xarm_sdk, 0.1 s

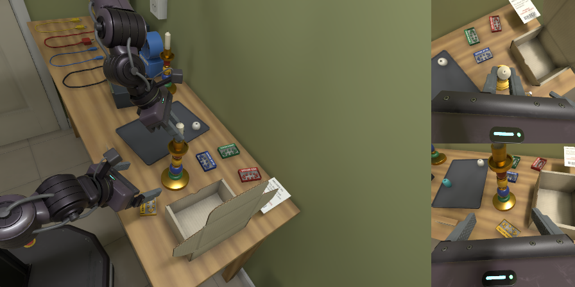R 422 2 148, 62 51 -60, 63 -77 0, 103. L 526 86 221, 57 -14 -81, -23 -97 0, 19. Base. Camera 434 -367 713, 27 61 -74, 96 -22 17
right.set_servo_cartesian([422.5, 2.2, 148.1, 179.8, -53.1, 39.5])
right.set_gripper_position(796)
left.set_servo_cartesian([526.2, 85.8, 220.5, 179.9, -36.2, -13.1])
left.set_gripper_position(147)
base.move(0.0, 0.0, 0.0)

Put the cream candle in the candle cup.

left.set_servo_cartesian([526.2, 86.1, 220.7, 179.8, -36.3, -13.1])
left.set_gripper_position(355)
base.move(-0.1, 0.0, 0.0)
